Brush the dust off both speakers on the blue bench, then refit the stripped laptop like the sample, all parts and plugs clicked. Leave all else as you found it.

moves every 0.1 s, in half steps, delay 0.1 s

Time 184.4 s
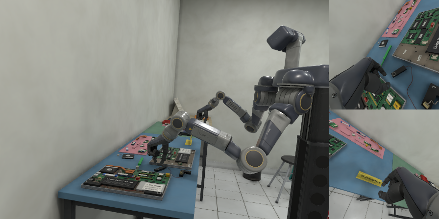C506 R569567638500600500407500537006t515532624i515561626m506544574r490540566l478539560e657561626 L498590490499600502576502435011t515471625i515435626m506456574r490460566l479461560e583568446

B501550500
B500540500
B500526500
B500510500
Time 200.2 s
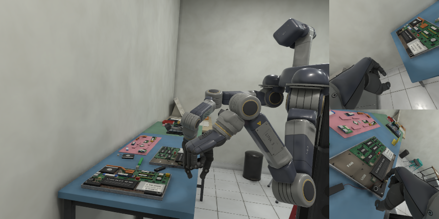C506 R532592516500600500517500598039t515508618i516582615m506544575r490540566l479539559e567518549 L526567405500600500600500502010t515471625i515435626m506456574r490460566l479461560e601574408

Rt501511488i501490492
Rt501513493i501490498
Rt501510498i501495500
Rt500503499i500496500
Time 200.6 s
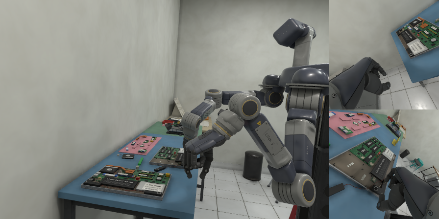C506 R532592515500600500517500598021t516521607i517570607m506544575r490540566l479539559e567518549 L526567405500600500600500502010t515471625i515435626m506456574r490460566l479461560e601574409

hold
Rt500499500
R503506501t501502500
R501524502499496498500t500501500i500498500m500500499r500500499
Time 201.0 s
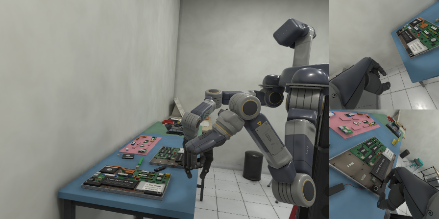C506 R532593515501600500517500598018t517523606i517568608m506544575r490540566l479539559e567518549 L526567405500600500600500502010t515471625i515435626m506456574r490460566l479461560e601574409

R501536502496494497500t500501500i500500501m500499500r500499500
R503536501496496497500t500501500i500499500r500500499
R501528502499498498500i500501500r500500501
R503516501
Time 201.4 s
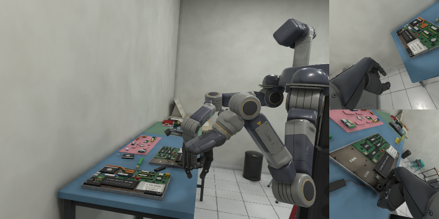C506 R532600515503600499514501599015t517525606i517567608m506543574r490540566l479539559e568522549 L526567405500600500600500502010t515471625i515435626m506456574r490460566l479461560e601574409

R503506501
hold
hold
Rt500502500i500497500r500500499
Rt501505500i501495500
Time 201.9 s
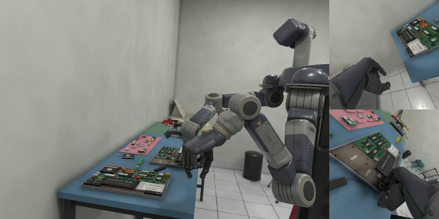C506 R532602515503600499514501599015t517526606i517568608m506543575r490540566l479539559e568524548 L526567405500600500600500502010t515471625i515435626m506456574r490460566l479461560e601574409

Ri501495500
Ri500495500
Rt500502500i500495500
Ri501495500
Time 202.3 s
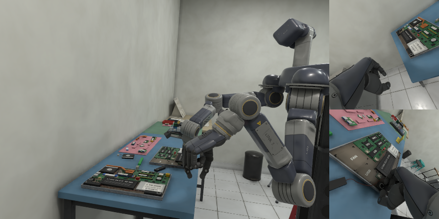C506 R532601515503600499514501599007t518530607i518562608m506543574r490540566l479539559e568524548 L526567405500600500600500502010t515471625i515435626m506456574r490460566l479461560e601574409

Rt499499499i500498499
Rt500503499i501496498m500501498r500500499l500501499
Rt500504498i501495497m500500497r500500497l500500498
R503492501t501505498i501494497m500500497l501500497
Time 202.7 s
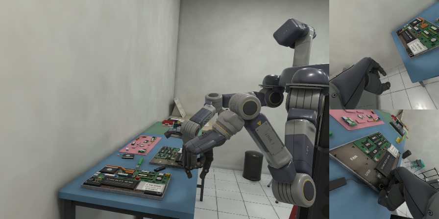C506 R532601515503600499514501599007t517530606i518561608m506544573r490540565l479539559e568524548 L526567405500600500600500502010t515471625i515435626m506456574r490460566l479461560e601574409

R502486504t500505498m500500497r500500497l501501497
R502482504i501493497m500500497r500500497l501501497e497484499
R503482501m500500497r500500497
R503488501m500500497r500500497l500500498
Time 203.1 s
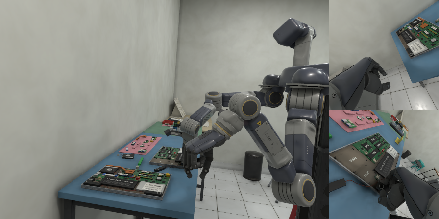C506 R532599515503600499514501599007t518530607i518561608m506543569r490540561l479540555e568522548 L526567405500600500600500502010t515471625i515435626m506456574r490460566l479461560e601574409

R503494501
Rt500506497m500500497r500501497l500500498
hold
Rm500500497l500501498
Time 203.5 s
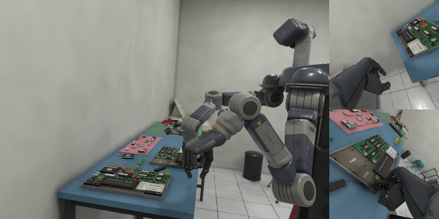C506 R532598515503600499514501599007t518531607i518561609m506543565r490541558l479540552e567521549 L526567405500600500600500502010t515471625i515435626m506456574r490460566l479461560e601574409

hold
Rm500501498r500501499
R502502504500506504500
R503506505499512512500
R503506505498512510500r499501499l500501500
